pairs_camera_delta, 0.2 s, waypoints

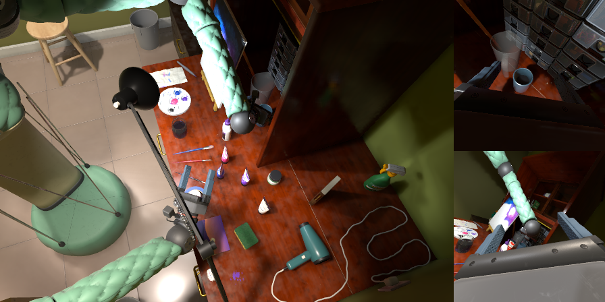R -85 63 890, 25 -96 14, 68 7 -73, 110. L 153 -190 1192, 46 -42 78, 82 53 -20, 110. Camera 1877, 6 -44 -89

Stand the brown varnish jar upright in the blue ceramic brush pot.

done
